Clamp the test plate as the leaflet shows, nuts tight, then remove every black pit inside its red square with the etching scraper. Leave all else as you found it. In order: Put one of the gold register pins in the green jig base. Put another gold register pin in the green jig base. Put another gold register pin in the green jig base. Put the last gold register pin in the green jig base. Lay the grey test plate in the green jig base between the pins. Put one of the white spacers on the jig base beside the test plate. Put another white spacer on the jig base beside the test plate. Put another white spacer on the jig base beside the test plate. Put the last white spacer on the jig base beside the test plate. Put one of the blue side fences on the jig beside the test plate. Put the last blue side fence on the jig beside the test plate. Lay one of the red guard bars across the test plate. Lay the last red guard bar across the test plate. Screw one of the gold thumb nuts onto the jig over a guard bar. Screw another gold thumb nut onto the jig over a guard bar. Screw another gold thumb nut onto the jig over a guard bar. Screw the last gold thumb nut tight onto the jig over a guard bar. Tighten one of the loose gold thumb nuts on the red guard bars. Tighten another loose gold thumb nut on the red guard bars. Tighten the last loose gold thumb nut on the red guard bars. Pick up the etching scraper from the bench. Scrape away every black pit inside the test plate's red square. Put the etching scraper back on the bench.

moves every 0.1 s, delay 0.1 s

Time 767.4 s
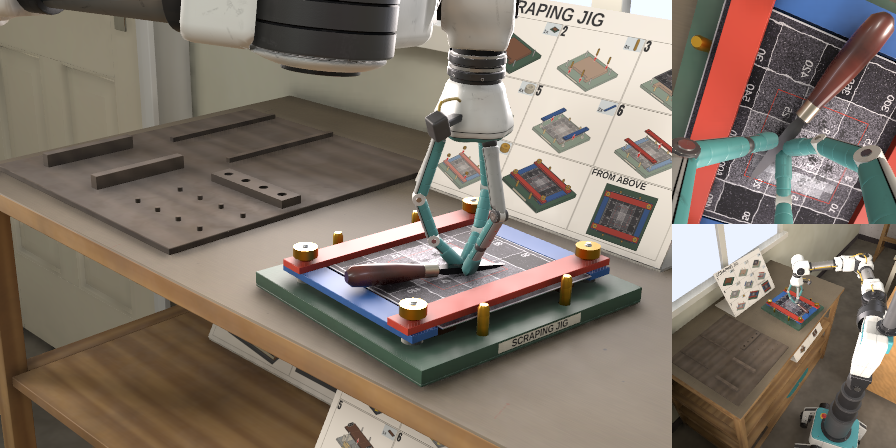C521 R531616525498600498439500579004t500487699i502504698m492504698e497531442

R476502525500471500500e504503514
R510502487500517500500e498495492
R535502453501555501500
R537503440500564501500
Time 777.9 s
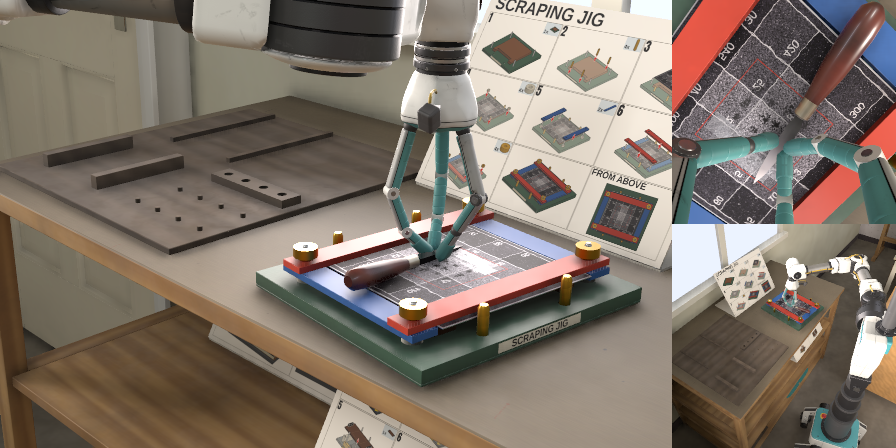C521 R530616525498600498441500581005t500488699i502505698m493505698e496530440

R490502514499483500500
R464502548499445500500
R453502555499436500500e511510536
R476502525500471500500
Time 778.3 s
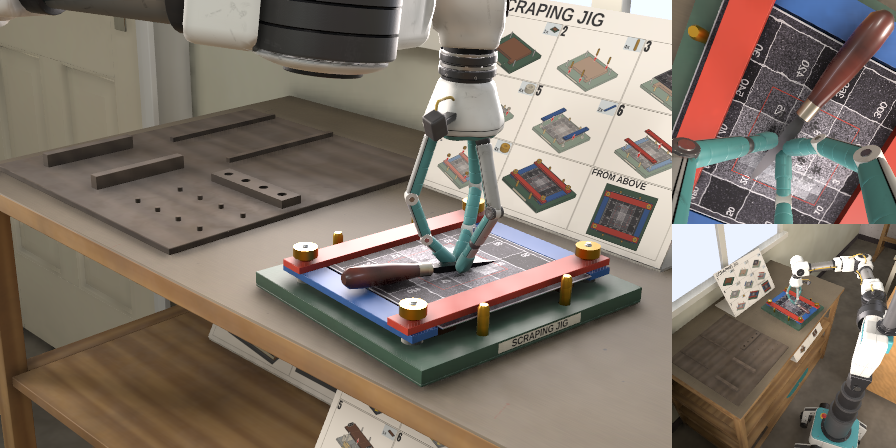C521 R528616527498600498431500573004t500487699i502504698m492504698e498532445

R510502487500517500500
R535502453501555500500
R538503440500564501500
R517502470500529500500
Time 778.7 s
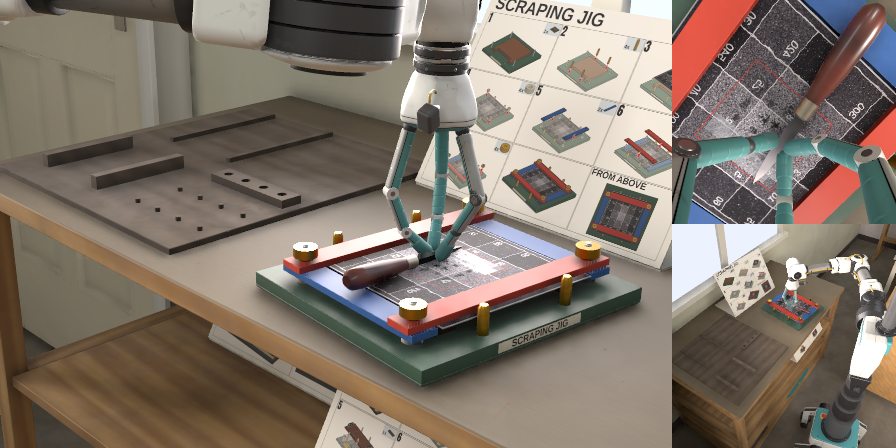C521 R530616525498600498441500581005t500488699i502505698m493505698e496530439

R491502513500483500500
R464502548499445500500
R453502555499436500500e511508536
R476502525499471500500e505503517
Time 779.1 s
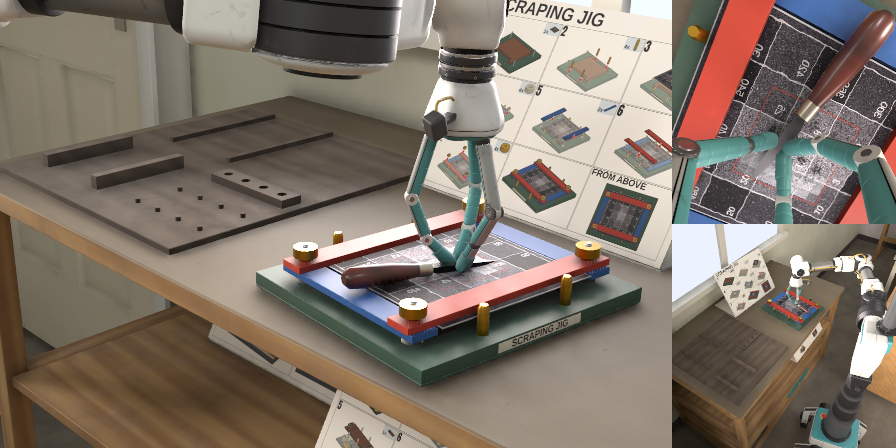C521 R528616527498600498431500573004t500487699i502504698m492504698e498532445

R510502487500517500500
R534502452501555501500
R538502439501565501500
R519502467500533500500
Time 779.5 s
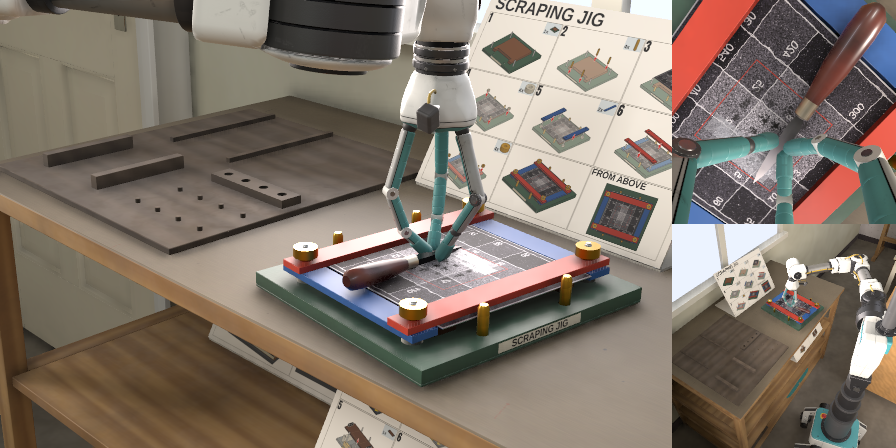C521 R530616525498600498441500581005t500488699i502505698m493505698e496530439

R496502507500491500500
R473502541499455500500
R461502552499443500500
R465502539499455500500
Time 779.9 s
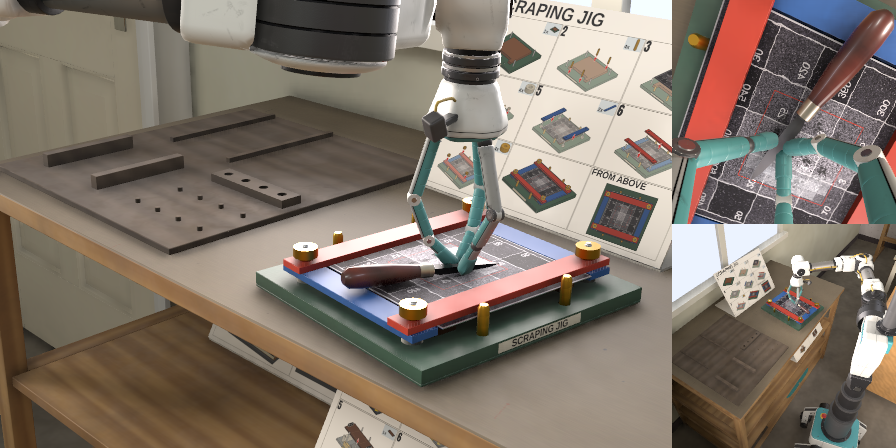C521 R530616526498600498437500578004t500487699i502504698m492504698e497532443

R477502522500474500500
R489502508500489500500
hold
hold
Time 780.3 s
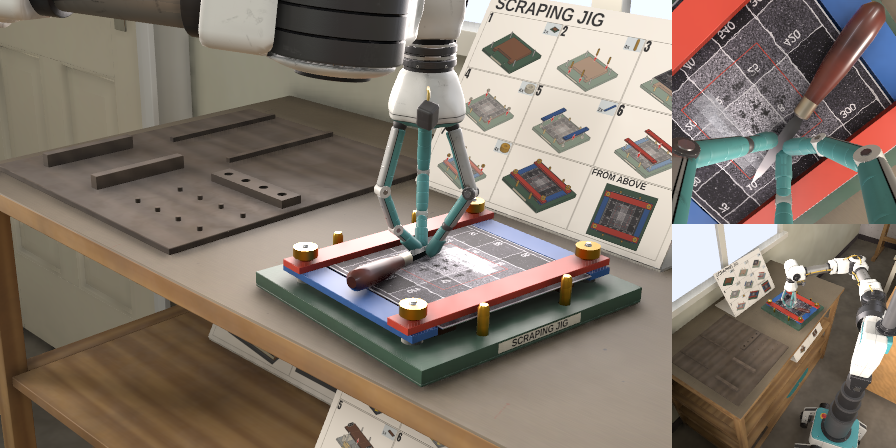C521 R523616533499600497416501555004t500487699i502504698m493504698e498533447

hold
R514502484500520501500
R529502466500540501500
R537503447500557500500
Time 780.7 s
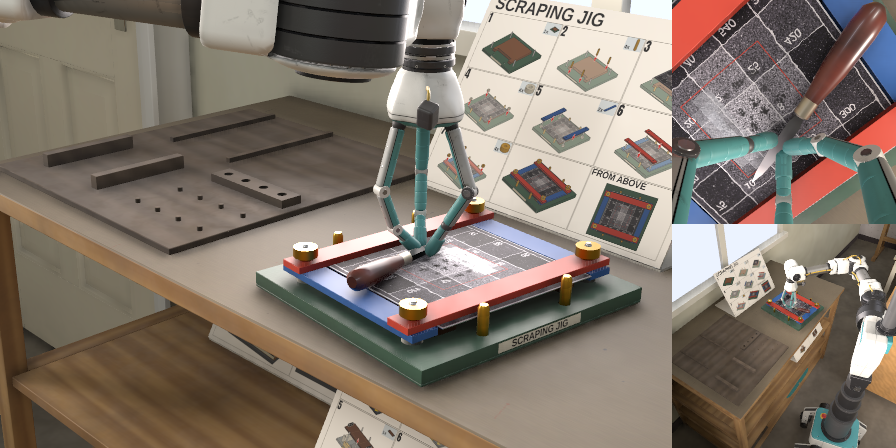C521 R525616532498600497421500561004t500488699i502505698m493505698e498533445

R532503444500557500500
R511502477500522500500
R487502518500479500500e505502514
R463502549500443500500e511509534
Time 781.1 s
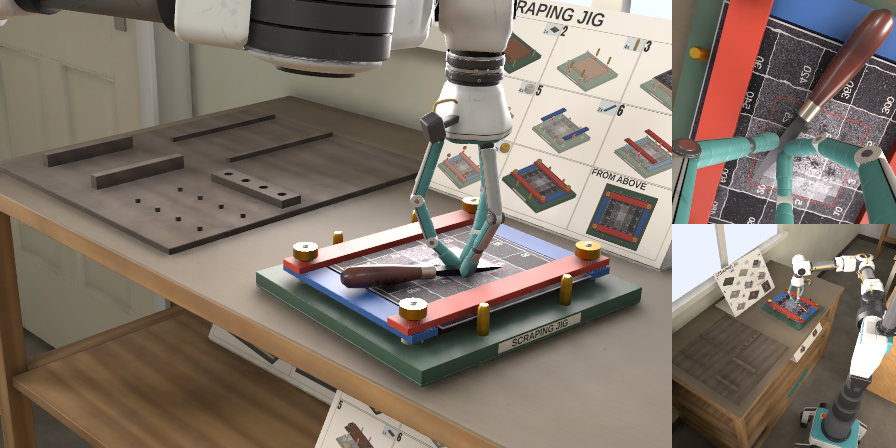C521 R533616519497600499458500591005t500488699i502505698m492504698e496531438

R452502555499435500500e511508536
R476502525499470500500
R510502487500516500500
R535502452501555500500
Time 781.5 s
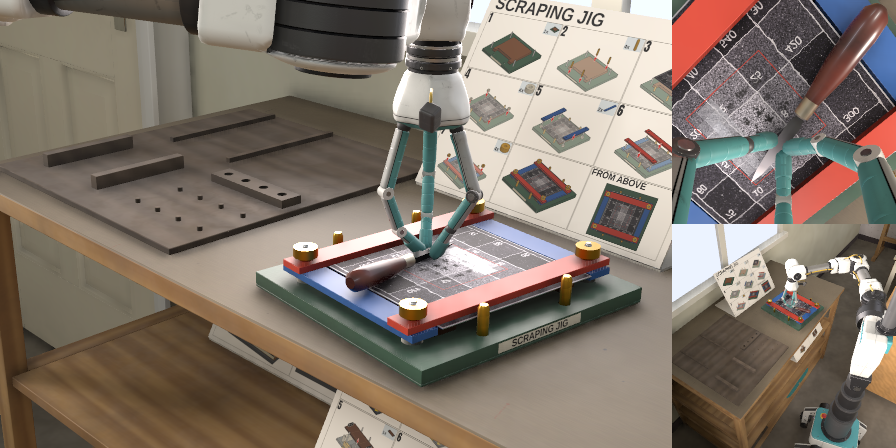C521 R523616532499600497418501557004t500487699i502505698m493504698e498532446

R538503439501565501500
R517502470500529501500
R491502514499483500500
R464502548499445500500
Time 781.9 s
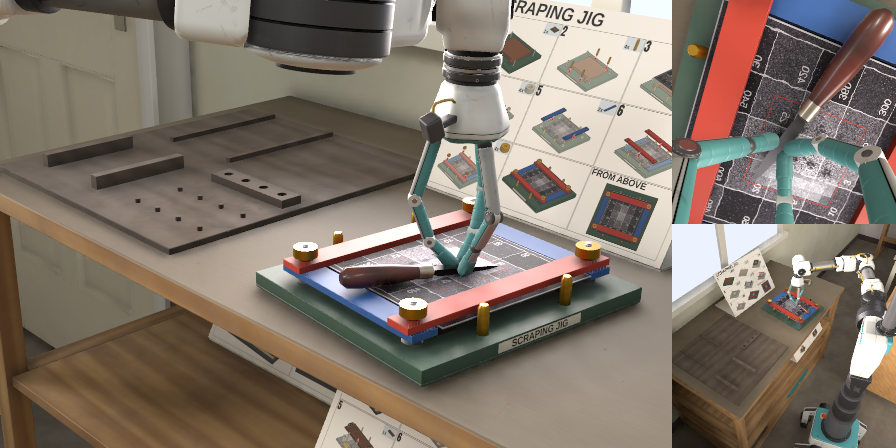C521 R533616519497600499456499590005t500488699i502505698m492504698e496530438

R452502555499436499500
R475502525500471500500
R510502487500517500500
R535502453500555501500
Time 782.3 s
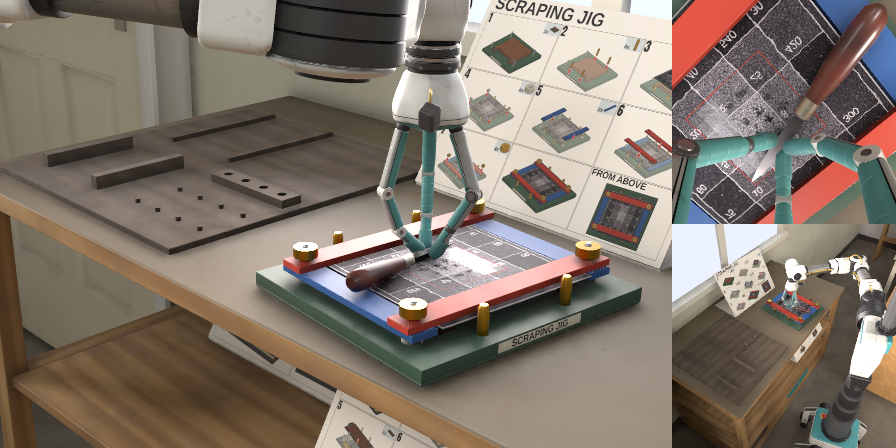C521 R523616532499600497418501557004t500487699i502505698m493504698e498533445

R538502440500564501500
R517502470500529501500
R491502513500483500500e504501511
R464502548500445500500e510508531
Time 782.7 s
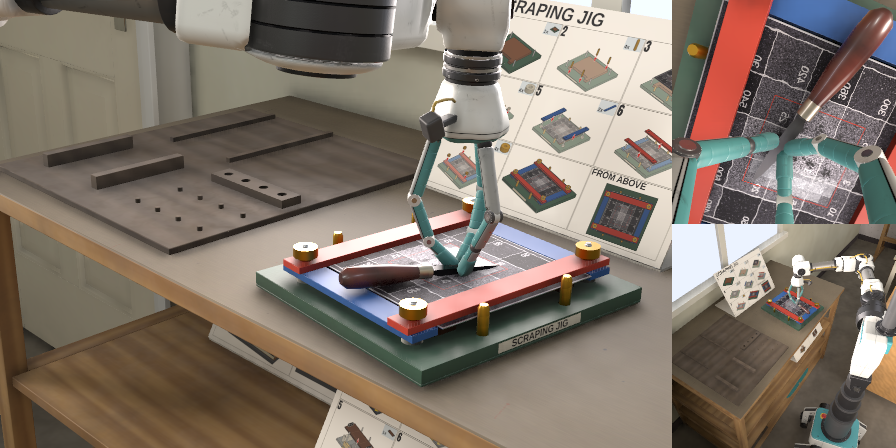C521 R533616519497600499456499590005t500488699i502505698m492504698e496531438

R452502555499436499500e511508536
R476502525499471500500
R510502487500517500500
R535502452501555501500
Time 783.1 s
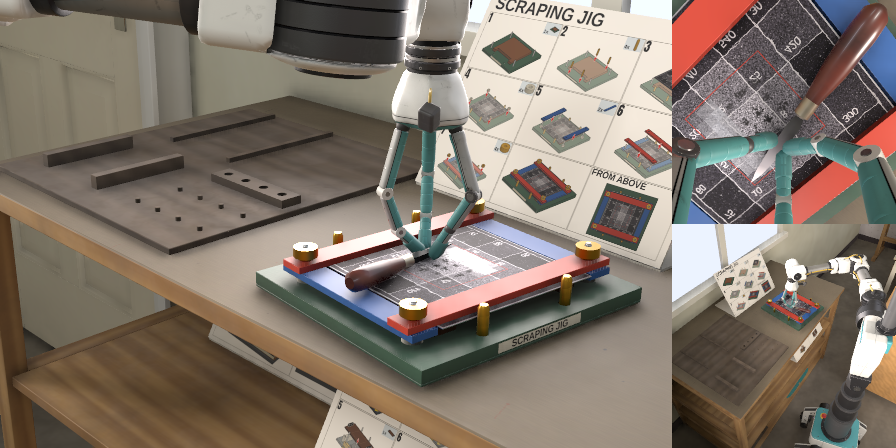C521 R523616532499600497418501557004t500487699i502505698m493504698e498532445

R538502439501564500500
R517502470500529500500
R491502514499483500500
R464502549499445500500
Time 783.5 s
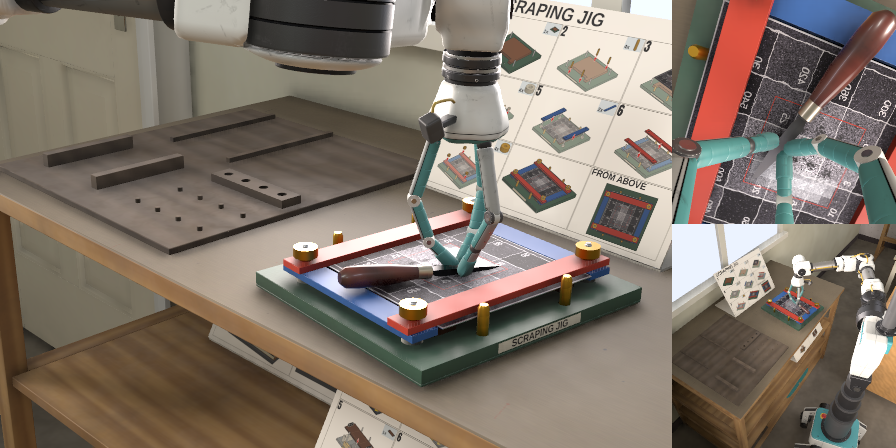C521 R533616519497600499456500590005t500488699i502505698m492504698e496530438

R452502556499436500500e511510536
R476502525500471500500
R510502487500517500500
R535502452501555501500
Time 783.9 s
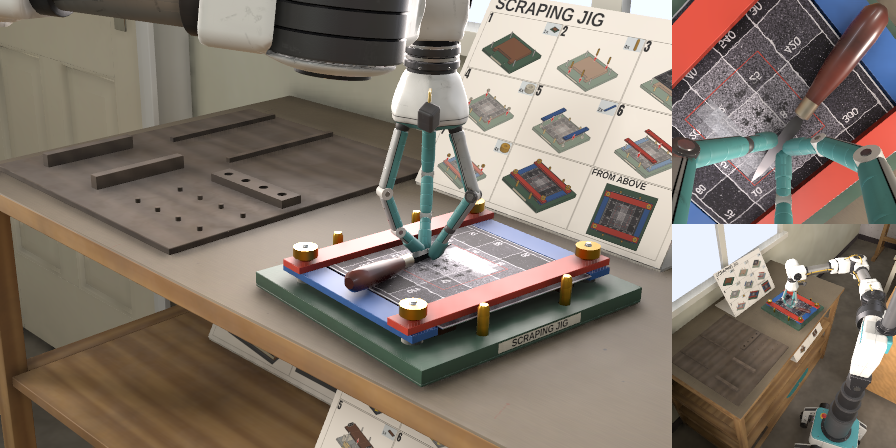C521 R523616532499600497418501557004t500487699i502505698m493504698e498532445

R538502440501564501500
R517502470500529501500
R490502514499483500500
R464502548499445500500
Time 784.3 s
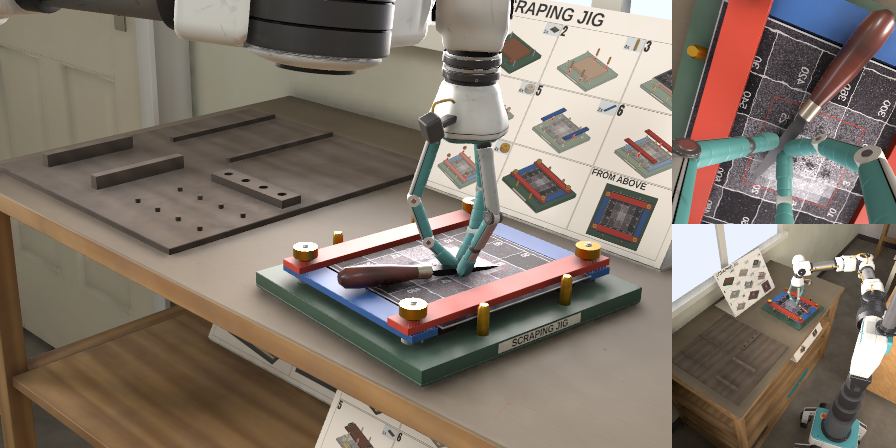C521 R533616519497600499456499590005t500488699i502505698m492504698e496530438

R452502556499435499500e511510536
R473502528500467500500
R505502494500509500500
R531502463500545501500
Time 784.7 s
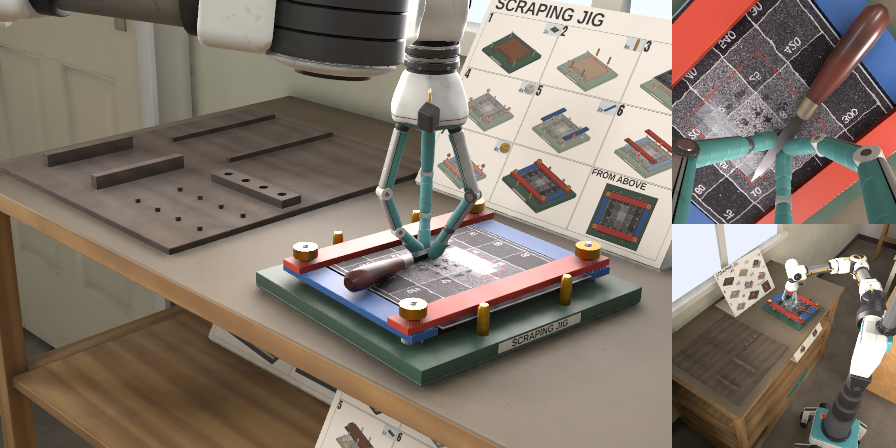C521 R523616532499600497417501555004t500487699i502504698m493504698e498532446

R538502448500557501500
R528502456500545500500
R515502472500527500500
hold
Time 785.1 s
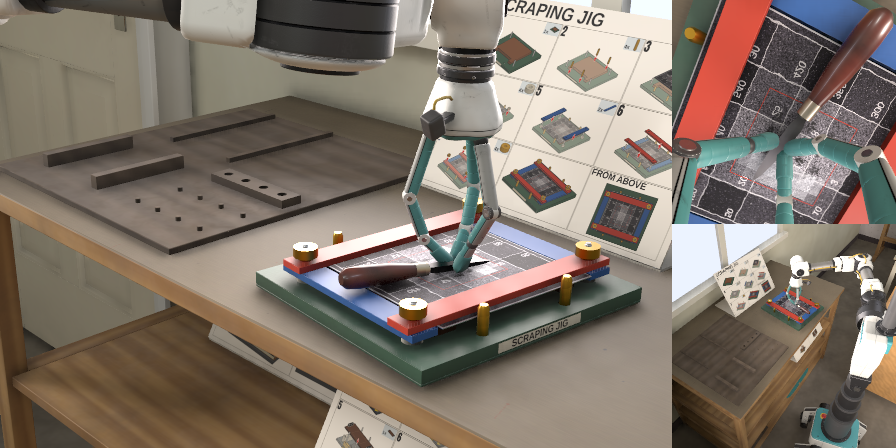C521 R533616519497600499456500590005t500488699i502506698m493505698e495530437

hold
R499502498
hold
R493502509500489500500
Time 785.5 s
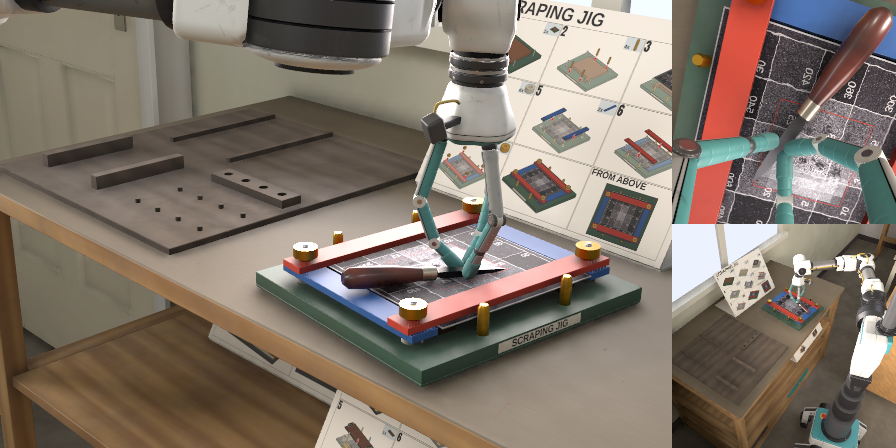C521 R534616518497600499461500592005t500488699i502506698m493505698e495530437

R482502528500470500500
R467502545500451500500
R453502552499439500500
R465502534499458500500
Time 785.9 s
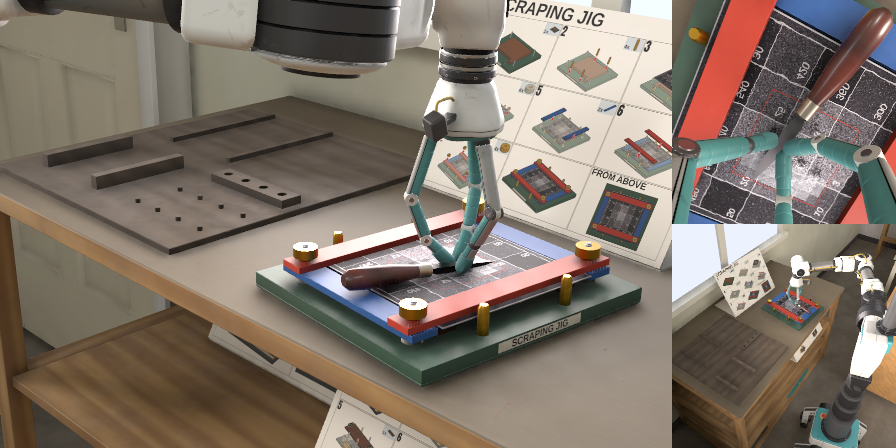C521 R529616526498600498433500575004t500487699i502504698m492504698e497532444

R497502500500500500500
R527502465501542500500
R541502439501567500500
R529502451500550501500
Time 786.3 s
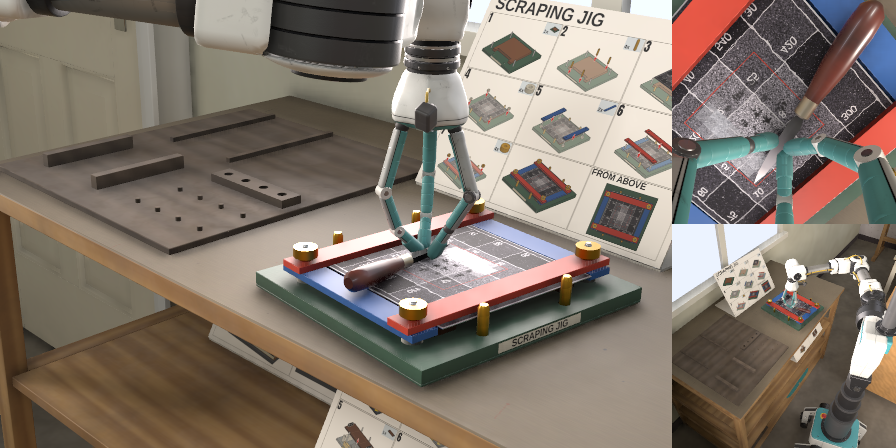C521 R527616527498600498433500574005t500488699i502505698m493505698e496531440

R504502493500506501500
R476502534499462500500e509506526
R454502557499434499500e512508537
R461501542499450499500e508506526
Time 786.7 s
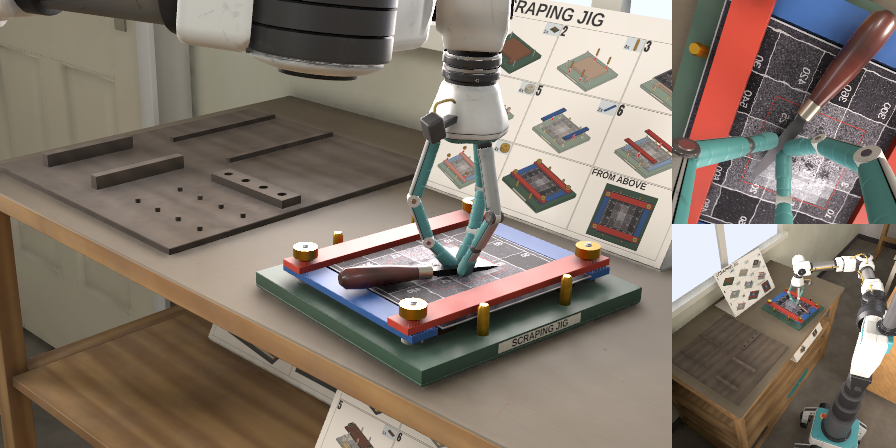C521 R529616524497600498439500579005t500487699i502505698m492504698e497531443

R494502507500494500500e502501506
R525502468500539501500
R540502440501566501500
R528502452501550501500
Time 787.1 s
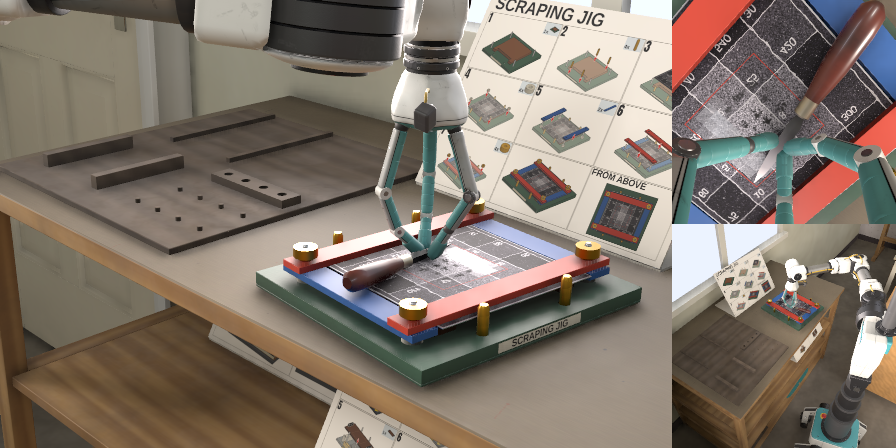C521 R527616527498600498433500575005t500488699i502505698m493505698e496531441

R504502492500506500500
R477502534499462500500
R455502557499434499500
R462502542499450500500
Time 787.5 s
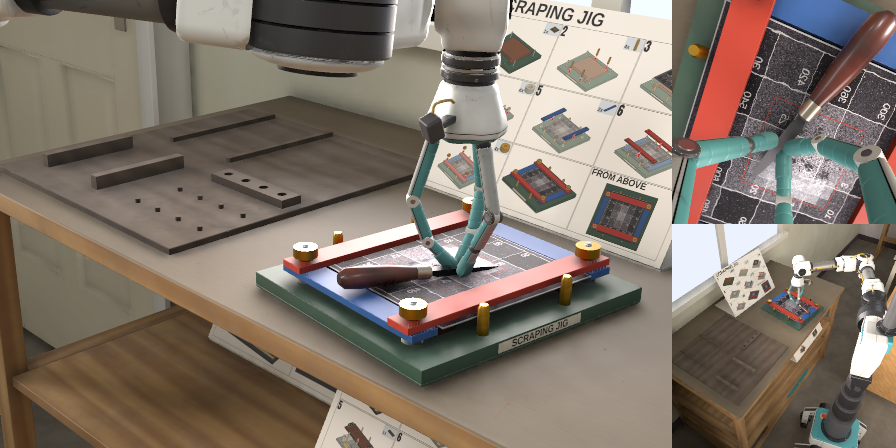C521 R529616524498600498439500579005t500487699i502505698m492504698e497532443

R493501506500493500500
R524502468500538501500
R540502441501566501500
R528502452500550501500
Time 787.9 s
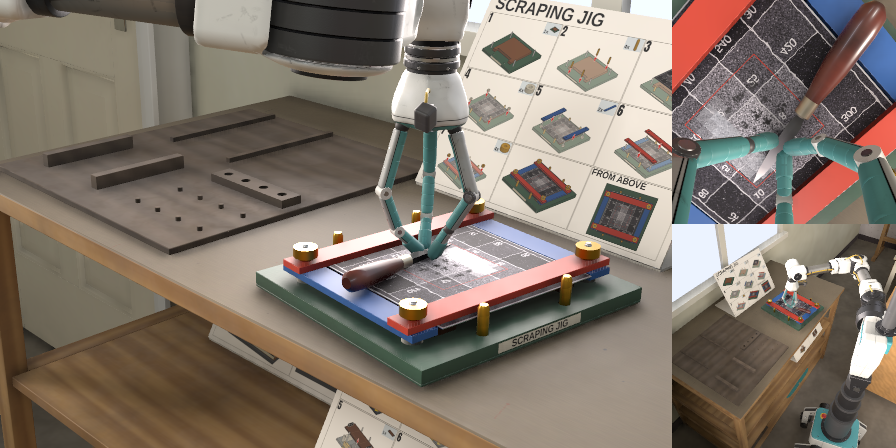C521 R527616527498600498433500574005t500488699i502505698m493505698e496531441

R504502492500506500500
R476502534499462500500e508506524
R454502557499434499500e512508537
R462501542499450500500e508505526
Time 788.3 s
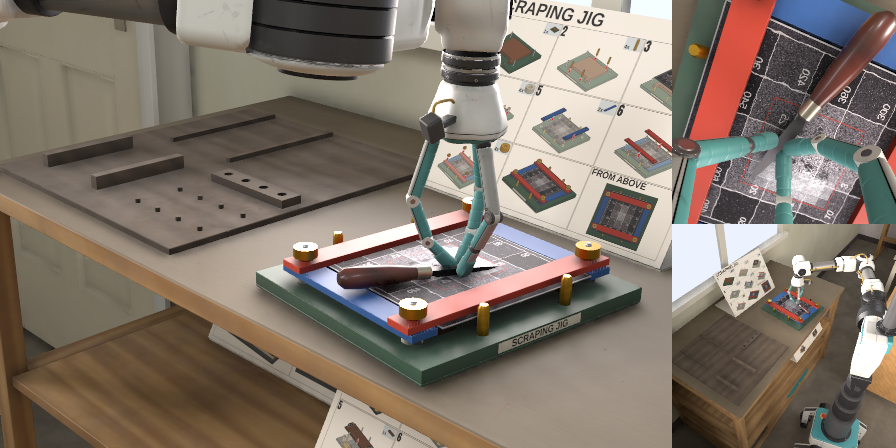C521 R529616524497600498439500579005t500487699i502505698m492504698e497531443

R494501506500494500500
R525502468500539501500
R540502440501566501500
R528502452501550500500
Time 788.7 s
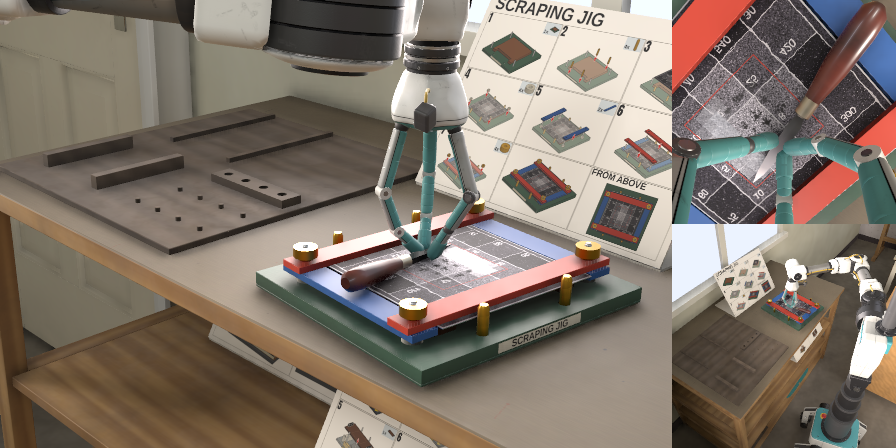C521 R527616527498600498433500574005t500488699i502505698m493505698e496531441

R504502492500506500500
R476502534499462500500
R454502557499434500500
R462501543499450500500
